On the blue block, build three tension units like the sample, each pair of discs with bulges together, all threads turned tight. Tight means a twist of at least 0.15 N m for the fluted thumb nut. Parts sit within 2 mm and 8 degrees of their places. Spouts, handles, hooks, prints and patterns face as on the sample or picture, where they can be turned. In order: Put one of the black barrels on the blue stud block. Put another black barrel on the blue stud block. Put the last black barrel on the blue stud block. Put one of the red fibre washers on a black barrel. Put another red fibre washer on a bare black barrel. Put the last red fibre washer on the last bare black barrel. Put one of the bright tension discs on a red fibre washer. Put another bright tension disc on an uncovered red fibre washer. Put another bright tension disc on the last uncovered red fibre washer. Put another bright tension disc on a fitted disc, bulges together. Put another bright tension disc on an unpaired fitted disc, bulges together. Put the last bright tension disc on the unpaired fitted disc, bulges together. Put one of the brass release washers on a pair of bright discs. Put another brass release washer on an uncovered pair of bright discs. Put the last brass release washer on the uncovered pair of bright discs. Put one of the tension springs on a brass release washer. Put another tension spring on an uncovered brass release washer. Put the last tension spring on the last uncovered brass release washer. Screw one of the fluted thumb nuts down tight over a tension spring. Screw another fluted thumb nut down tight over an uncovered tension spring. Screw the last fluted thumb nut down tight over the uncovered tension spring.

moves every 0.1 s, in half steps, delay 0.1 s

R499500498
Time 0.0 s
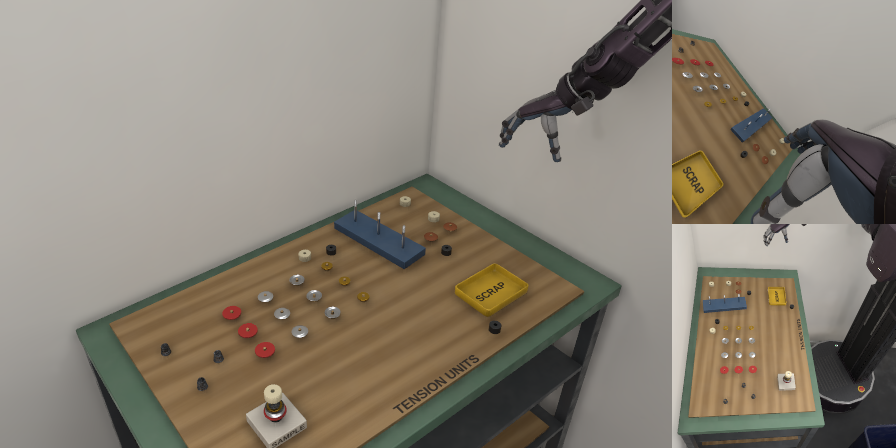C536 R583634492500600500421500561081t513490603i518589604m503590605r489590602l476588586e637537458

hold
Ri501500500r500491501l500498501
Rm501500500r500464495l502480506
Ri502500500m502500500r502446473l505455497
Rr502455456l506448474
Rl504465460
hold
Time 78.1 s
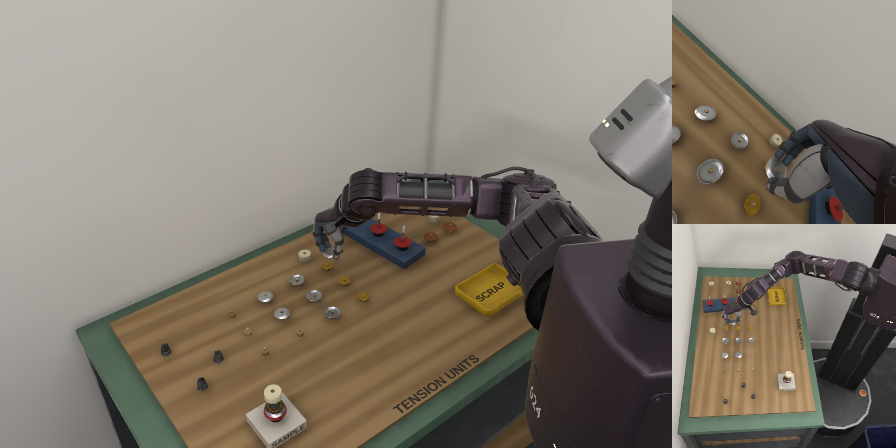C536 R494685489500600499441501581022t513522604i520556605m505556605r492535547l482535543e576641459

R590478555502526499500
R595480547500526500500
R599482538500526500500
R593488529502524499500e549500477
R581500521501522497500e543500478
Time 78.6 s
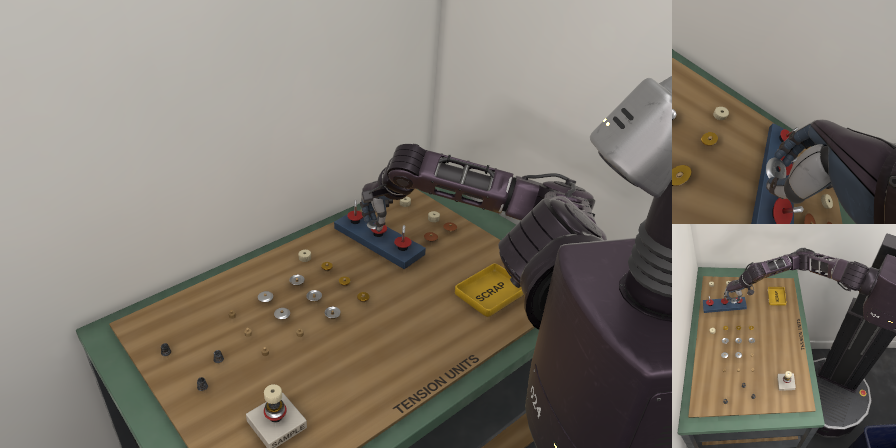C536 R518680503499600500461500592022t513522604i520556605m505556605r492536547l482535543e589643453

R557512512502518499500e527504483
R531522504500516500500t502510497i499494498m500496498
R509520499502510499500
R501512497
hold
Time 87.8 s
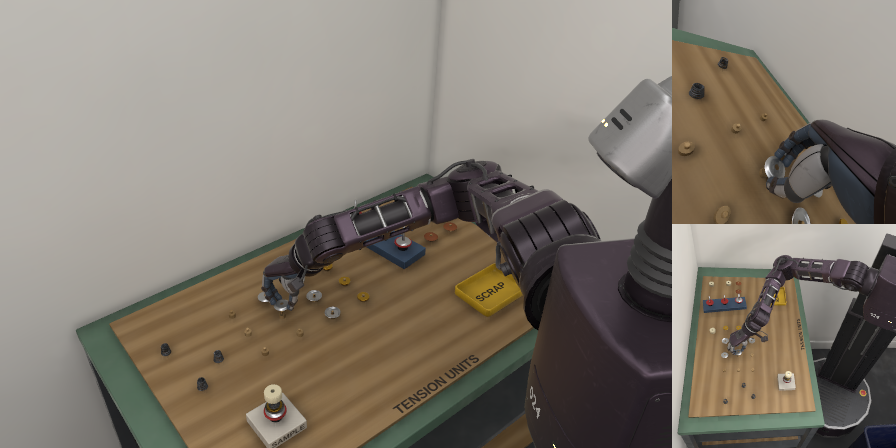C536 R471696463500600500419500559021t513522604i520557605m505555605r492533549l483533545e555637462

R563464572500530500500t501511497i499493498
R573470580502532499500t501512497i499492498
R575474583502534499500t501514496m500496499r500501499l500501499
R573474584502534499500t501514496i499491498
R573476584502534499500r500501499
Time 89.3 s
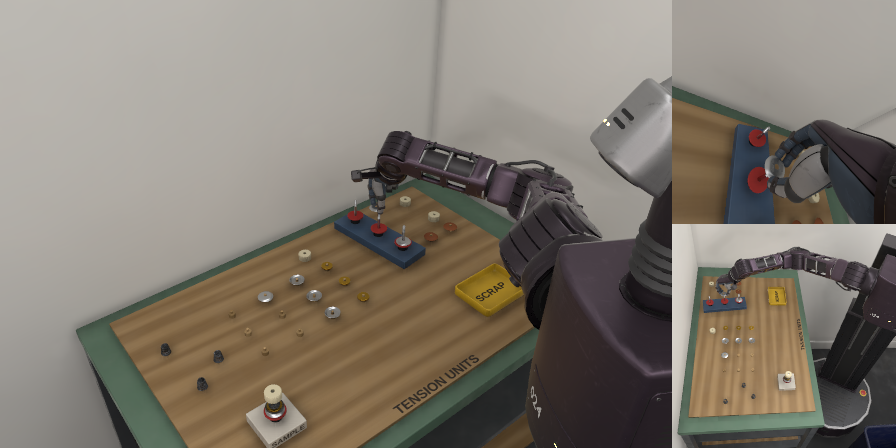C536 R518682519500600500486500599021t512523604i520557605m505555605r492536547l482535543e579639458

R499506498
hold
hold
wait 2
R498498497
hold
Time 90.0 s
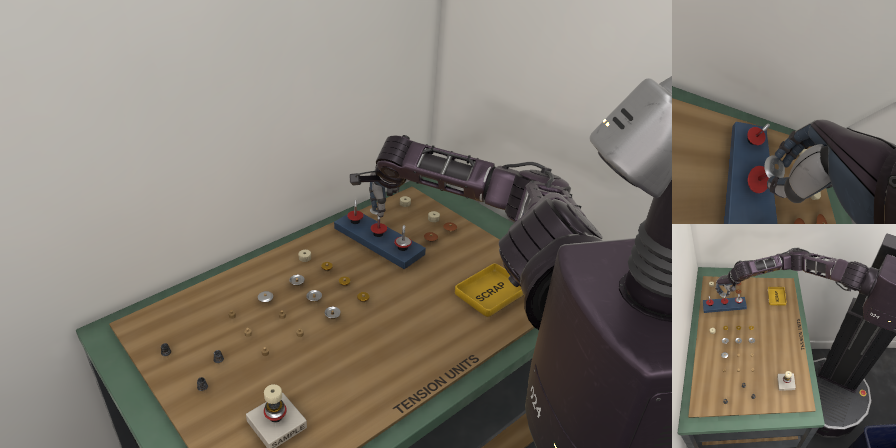C536 R518683519500600500489500599021t512523604i520557606m505555605r492536547l482535543e579639458

hold
hold
R501500497
R505502497
R506504499t502513496i499490497m499497499
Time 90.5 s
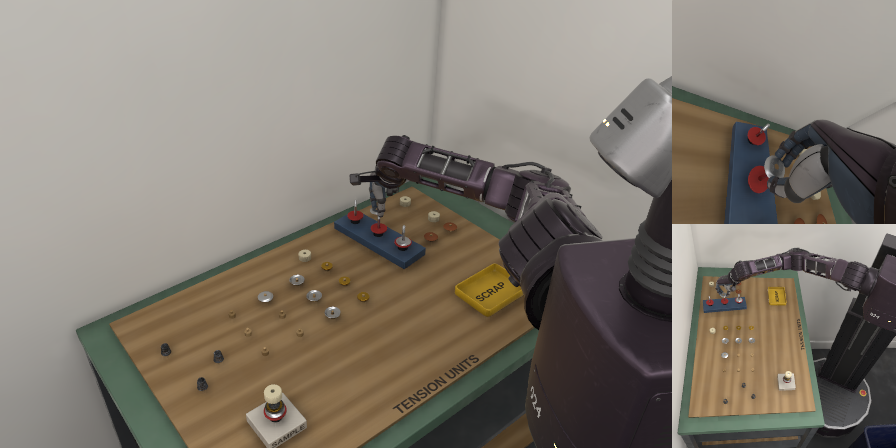C536 R518683519500600500489500599021t512523604i520557606m505554605r492536547l482535543e579639458

R503506498
R501506497
R498506497
R499506498
R499508498
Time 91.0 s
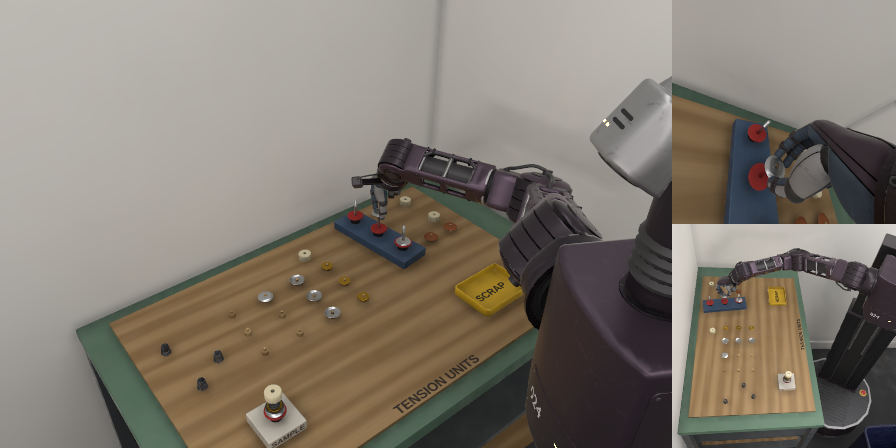C536 R519685519500600500489500599020t512523604i521557605m504555605r492536547l482535543e579640458

R501506497
hold
hold
hold
R499508498
R499518498
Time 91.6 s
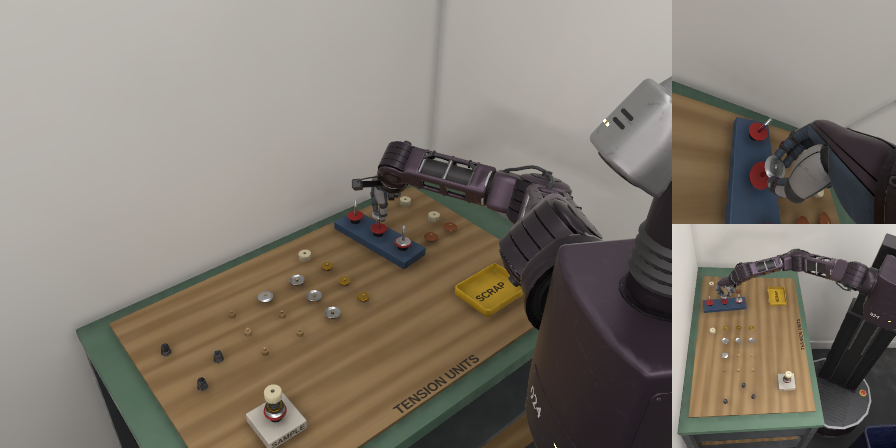C536 R519686519500600500489500599020t512523604i521557605m504555605r492536547l482535543e579641458

R499528498
R498530497
R498526497
R501518497t502510498i498492498
Rt501503500i499497500m500499500
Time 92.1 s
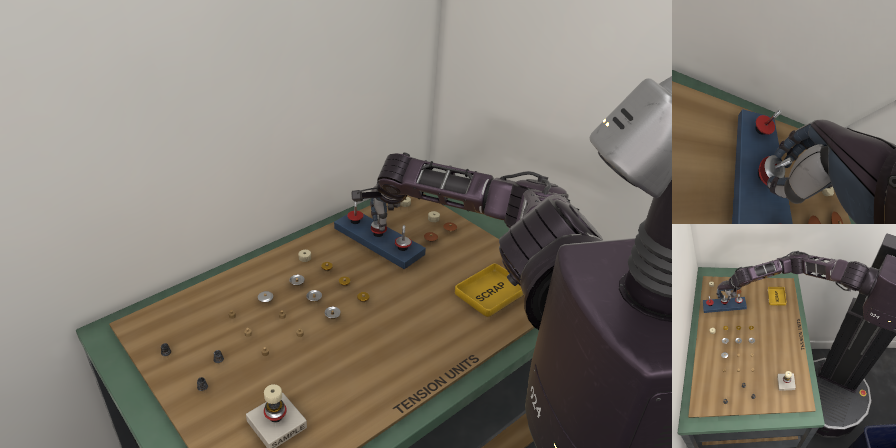C536 R519693519500600500489500599020t512523604i521557605m504555605r492536547l482535543e578643457

R499500498t500499500i500501500m500501500
R498496497t500497500i501503500m500504500
R498492497t500495500i501505500m500506500
R499478498500496500500t500492500i500508500m500509501r500500501l500498502
R499460498500490500500t500494500i499505500r500499505l500499502
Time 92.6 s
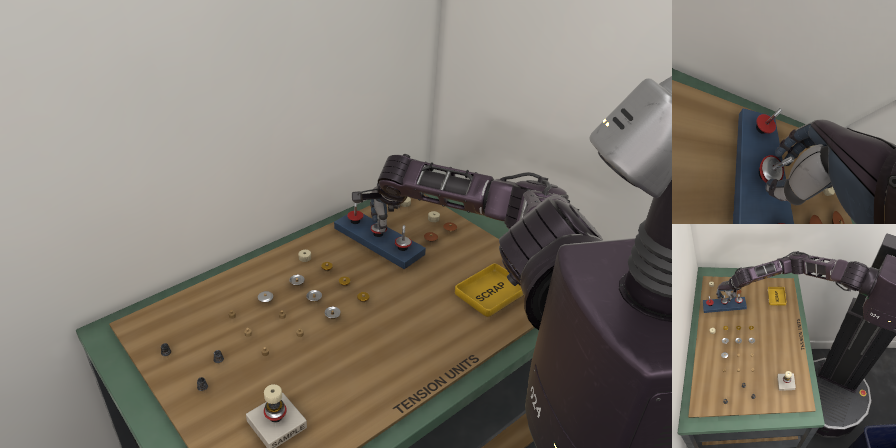C536 R519693519500600500489500599029t512519604i521561606m504559605r492536547l482535543e578643457

R497440495500486500500i499502500m501504500r500500504l501498504e512474509
R492430491500486500500t500499500r500499503l500499502e511470510
R471444476500482500500r500500502
R450470460500478500500l500500501
R428494444500472500500r500500502
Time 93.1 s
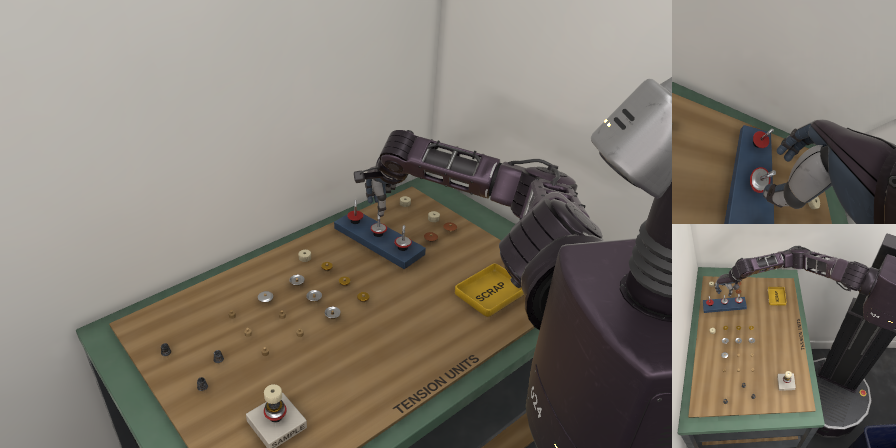C536 R516679516499600500475500597038t512514604i520565606m505564605r492535552l481533547e581638458

R415510435500470500500l501500501
R409516429500468500500r500500502l500500501e462492511
R408518427500468500500l500500501e457486515
R408518427500468500500l500500501
R408518427500468500500r500499501l500500501
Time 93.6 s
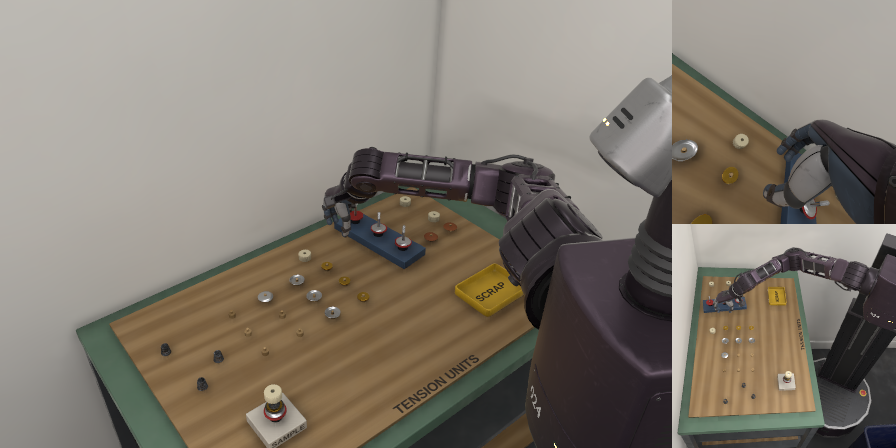C536 R494682500500600500451500587038t512514604i520565606m505564605r492535554l482533548e573636461

R409516429500468500500l500500501
R408518427498468501500
R408518427498468501500l501500501e420448514
R409518429498468501500e398406514
R430518447501474502500e382358502
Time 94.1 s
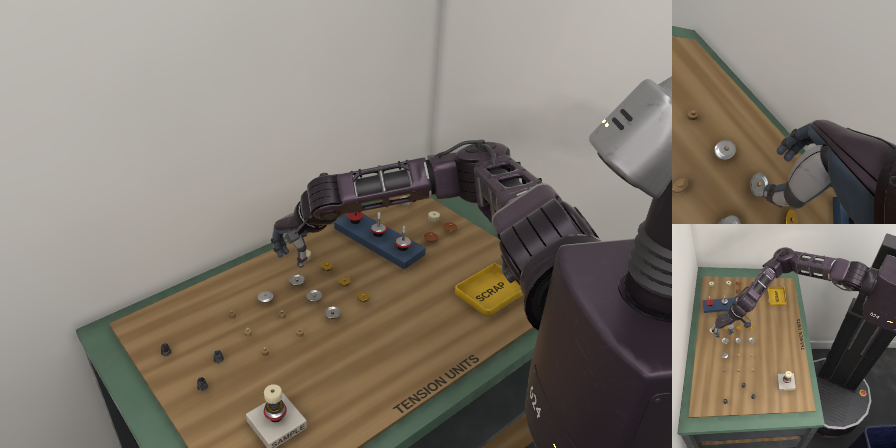C536 R471687482500600500428500570038t512514604i520565606m505564605r492534555l482533549e557629464

R453518466501482502500e383364485
R466524472498484501500e396414472
R474530474497484499500
R485528483497486499500
R496516493500492500500
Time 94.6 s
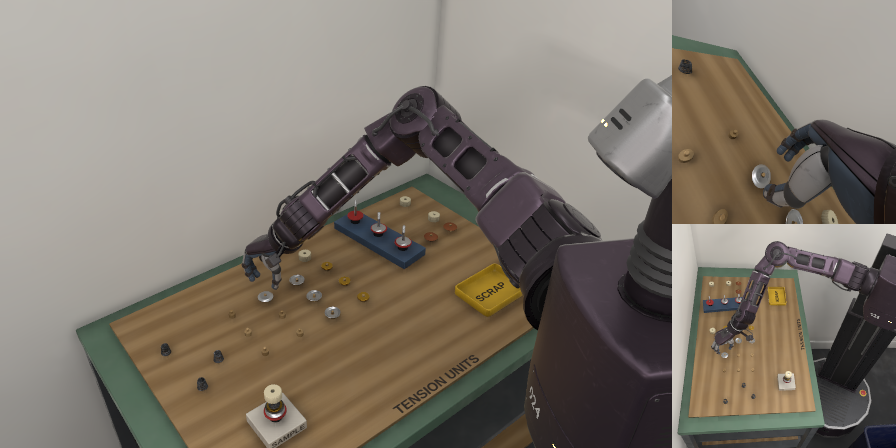C536 R460694474500600500418500557038t512514604i520565606m505564605r492534555l482533550e531605461

R501504497
hold
hold
hold
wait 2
R504498500
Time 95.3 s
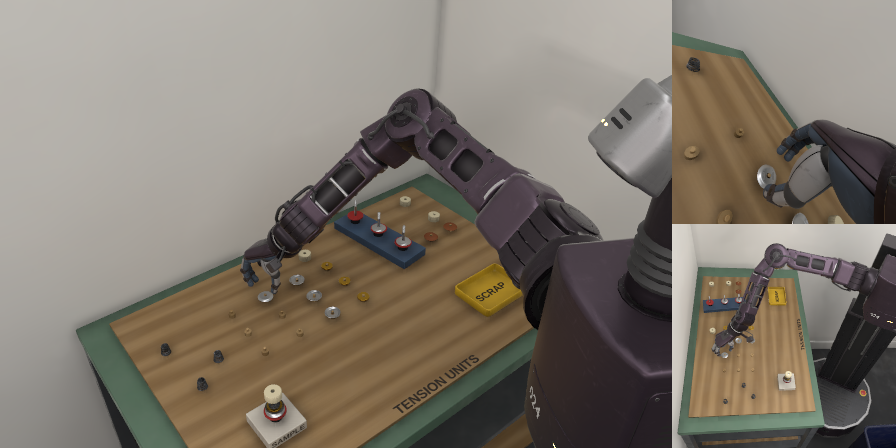C536 R460695473500600500416500555038t512514604i520565606m505564605r492534555l482533550e529605460

hold
hold
hold
R501514497
R501526497
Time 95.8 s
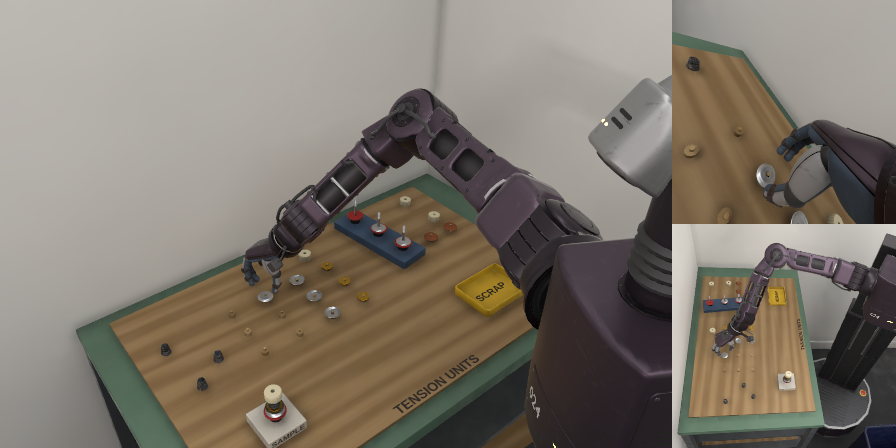C536 R460695473500600500417500555038t512514604i520565606m505564605r492534555l482533550e530605460

R500532500e471508487
R499526498t500505500i500494500m500495500e467502485
R501516497e473496486
Rt500505500i500494500e483496492
R502500499t500504500i500493500m500495500
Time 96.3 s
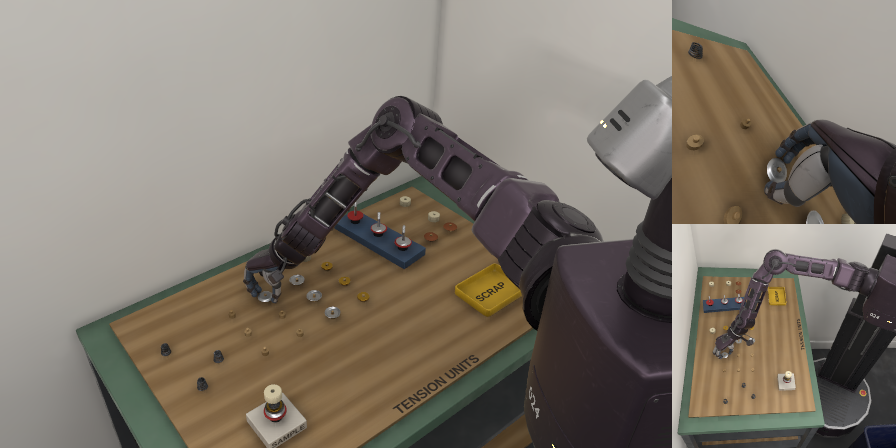C536 R460702473500600500416500555030t512518604i520560606m505560605r492534555l482533550e524607458

R502500499t500504500i500494500e492496495
Rt500504500i500493499m500495500
Rt500502500i499497499m500499500
Rt501508498i499495498m500497499r500500499l500500499
Rt501514497i499493498m500495498r500500497l500500498
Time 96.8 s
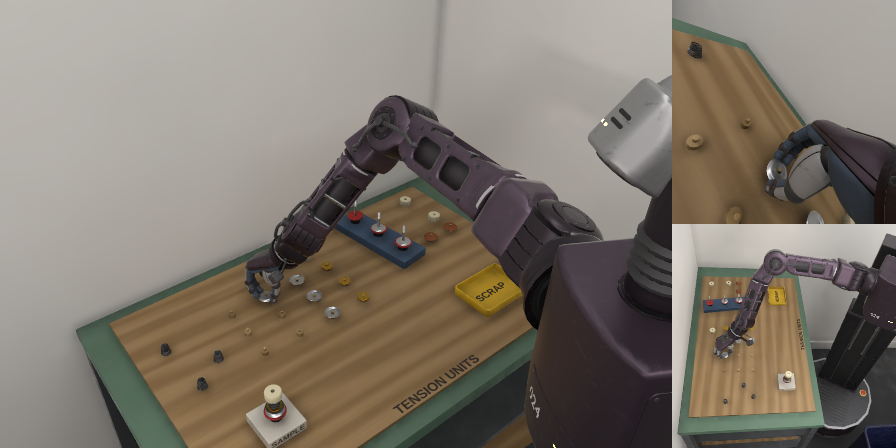C536 R460702473500600500417500555025t512519605i520555606m505557605r492534555l482533550e522606457

Rt502516496i499491498m500494498
Ri499490498m499493498l500500498
Rt501515496m499492498r500500498l501500498
R502496499m500492497r500500498
R502488499r500500498l500500498
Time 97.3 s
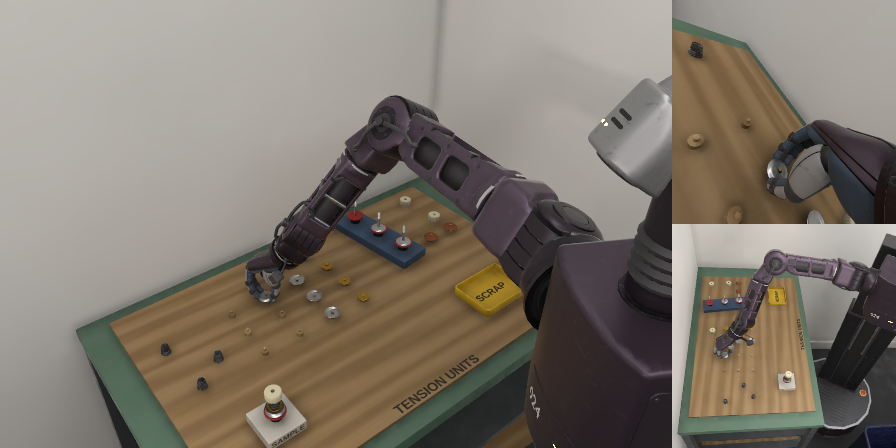C536 R460702473500600500416500555022t513521604i521554606m505556605r492534552l483533547e522606457

R501476502500504500500
R504464507500512500500r500500498l500500498
R511458526500520500500
R521456553500528500500
R532458579500532500500t501515496i498495498m499492497r500501498l500501499e504464495
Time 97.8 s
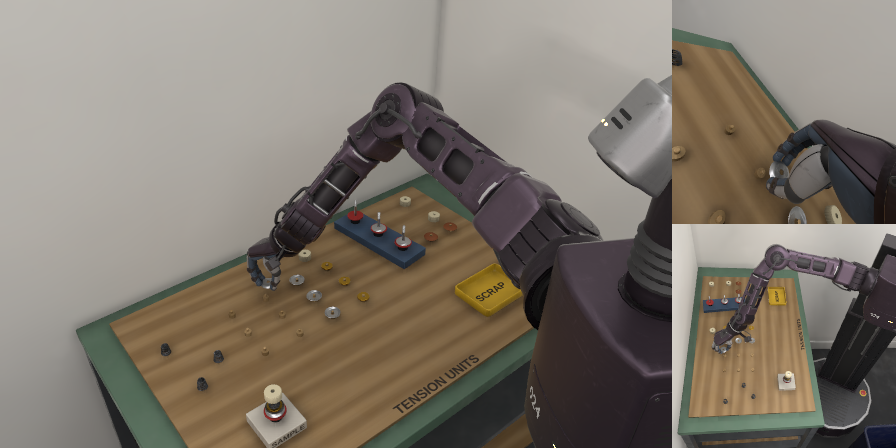C536 R461695477500600500422500563020t513521604i521551605m506556605r492533549l482533544e524601457

R542466594500536500500
R549470599500538500500
R556474595502538499500
R560472590502538499500
R565472587502538499500r499501499l500501499e516498507
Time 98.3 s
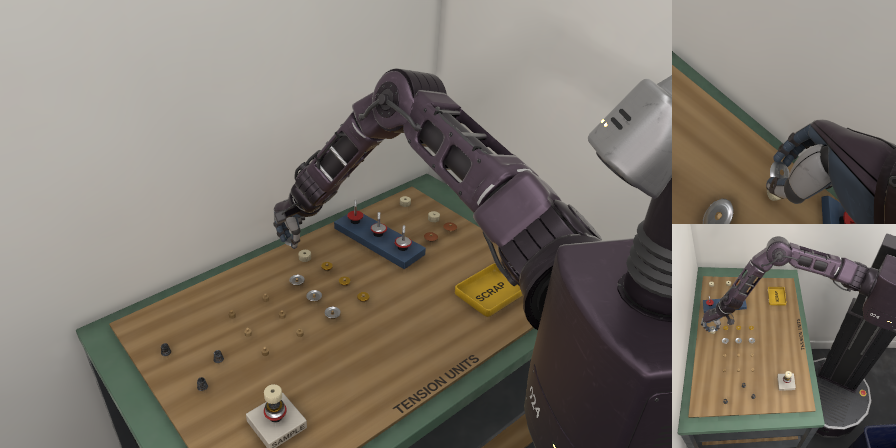C536 R474686503500600499449500586020t513522604i520552605m505556605r492534548l482534543e523593455

R572472583502538499500e545508524
R580476577500538500500e555512527
R586476574500538500500
R586476567502538499500
R582484557502536499500
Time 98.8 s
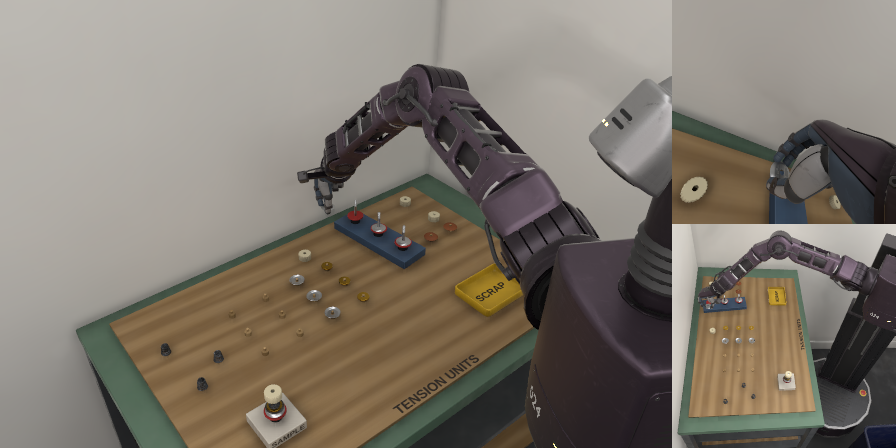C536 R492681522499600500476500597020t513522604i520552605m505556605r491535547l482535543e533594459

R574496548502534499500
R558512533500530500500
R532522518500524500500
R512520504502516499500
R503510498
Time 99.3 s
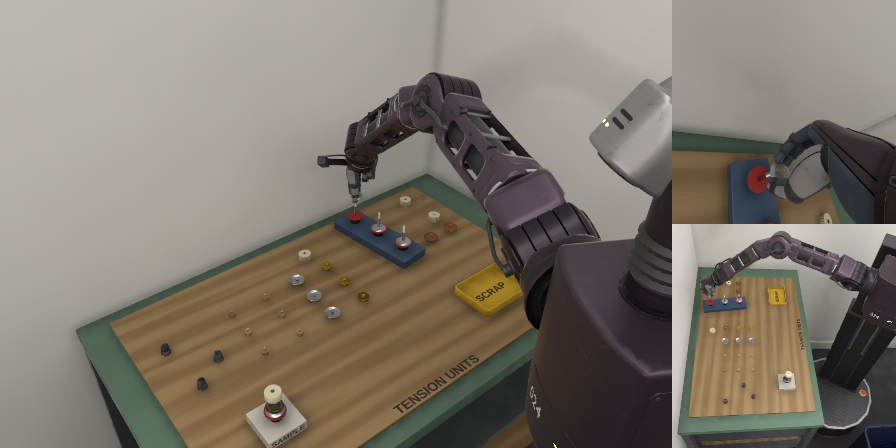C536 R506682532499600499502501600020t513522604i520552605m505556605r491535547l482535543e538599462

hold
Rt500514496i500495499r500501500
hold
hold
hold
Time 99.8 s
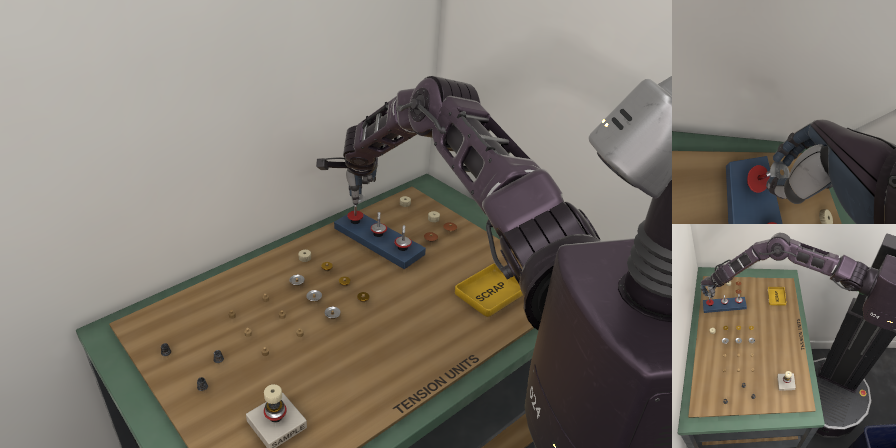C536 R506683532500600500503500600020t512522604i520552605m505556605r491536547l482535543e538600462

hold
R500498496
hold
hold
hold
R498500497
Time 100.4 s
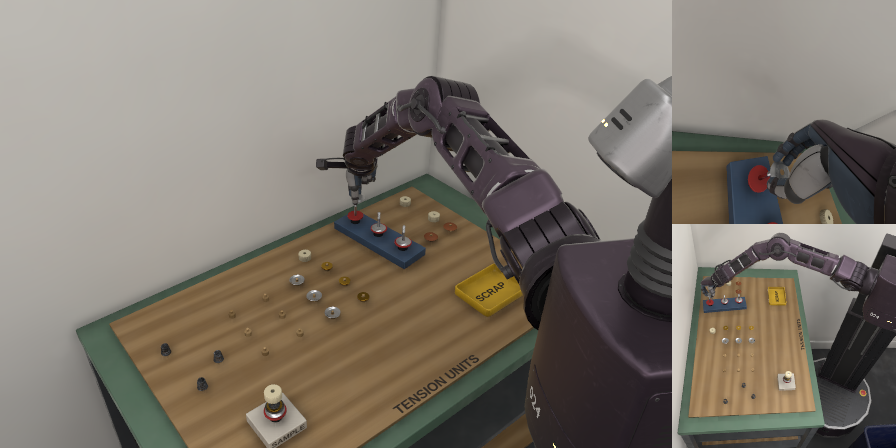C536 R506683532500600500503500600019t512522604i521551605m505557605r491536547l482535543e538600462

R494502499
R494504499
R496504498
R501506497
R502506496
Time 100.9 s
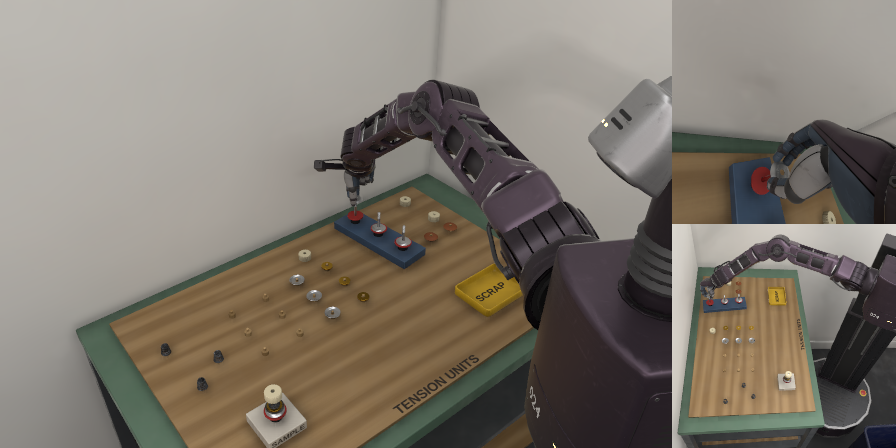C536 R505684532500600500503500600019t512522604i521551605m505557605r491536547l482535543e538602463

R502508496
R501506497
R501506497
hold
hold
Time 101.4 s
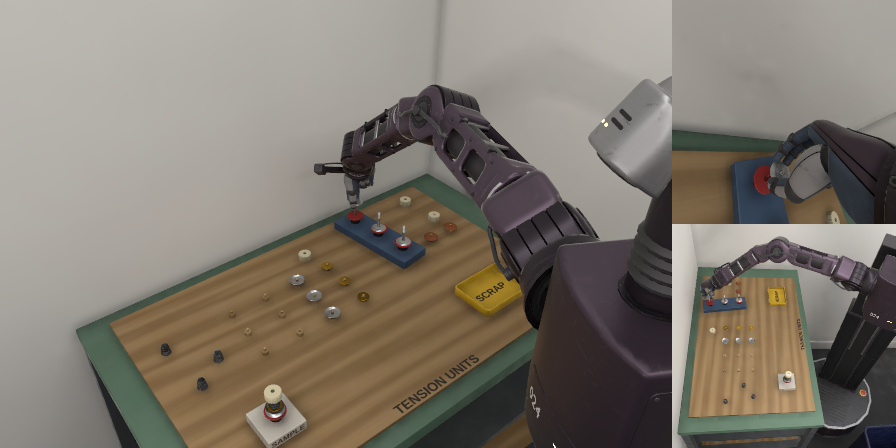C536 R505686532500600500503500600019t512522604i521552605m505557605r491536547l482535543e539605463

hold
hold
R500514496e499520503
R500530496
R502538496
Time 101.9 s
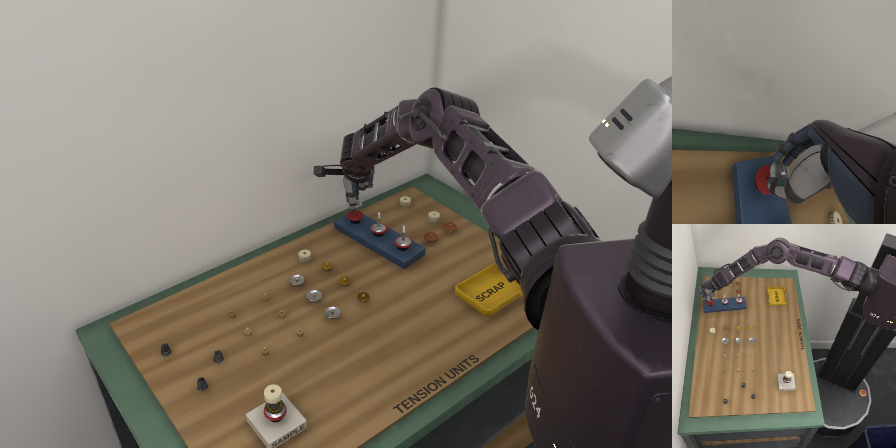C536 R504688532500600500503500600019t512522604i521552605m505557605r491536547l482535543e538606463

R502530496t500511498i499497499m500493498
R502514496t500504499i500499499m500497499
Rt500499500i500501500m500501500
R501496494t500497500i500504500m500504500
R501494494t500496500i500505500m500505500
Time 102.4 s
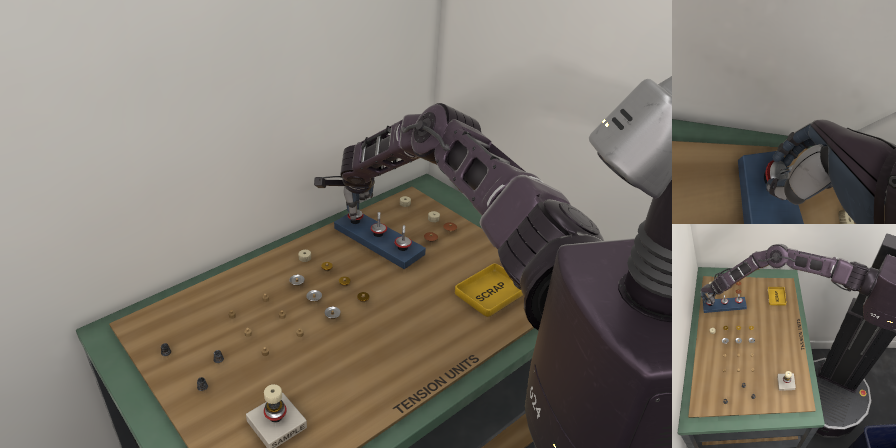C536 R505694532500600501503499600022t512520604i521552605m505557605r491536547l482535543e540613464

R499484494498496501500t501492500i500513500m500509500r500500503l500499503
R499472494500492500500t501494500i500510500m500505500r500499503
R500460493500490500500t500497500r500498506l501498505
R501440494502488499500i499502500l500499502
R495430491500486500500r500500503
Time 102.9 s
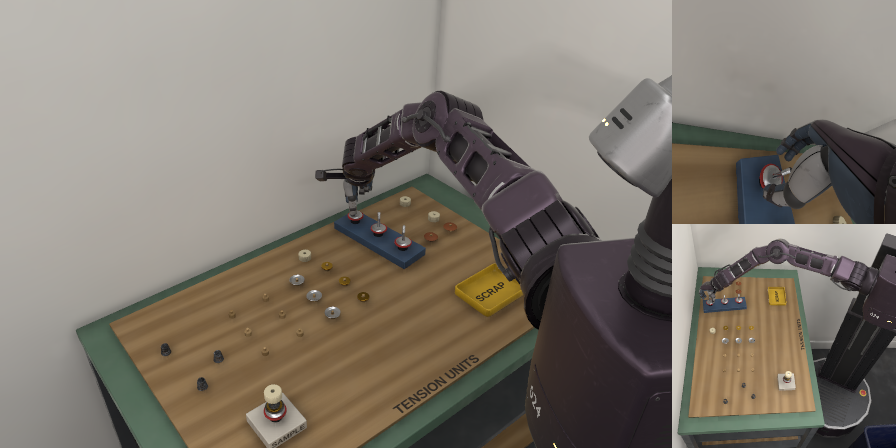C536 R504688532500600500498500600039t513513604i521564605m505565605r492534552l482533547e540608464

R474444481500482500500r500500502l500500501
R448474466499478498500r500500502e483478492
R424496448501472497500
R411508435502468499500l500500501
R410514422500466500500r500500501l500500501
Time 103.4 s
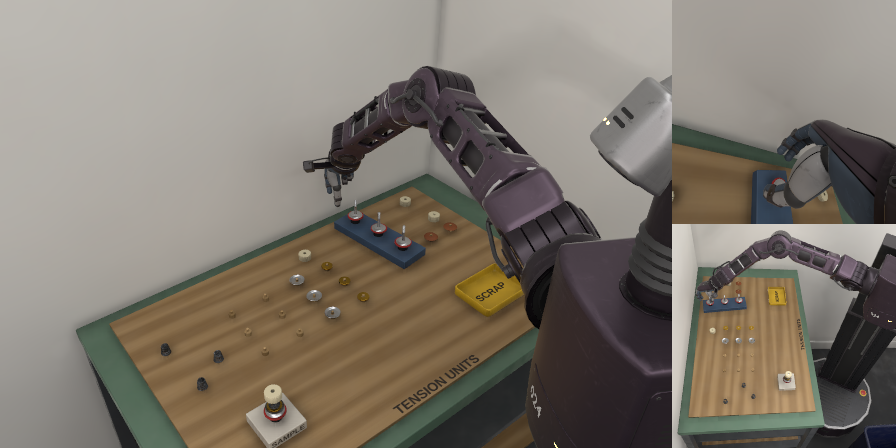C536 R492679525500600500479500598038t512514604i520565605m505565605r492534555l482533548e535596461

R418514412498466501500l500500501
R432514401498466501500l501500501
R452516391500468500500
R475520384500468500500l501500501
R499518381498468501500l500500501
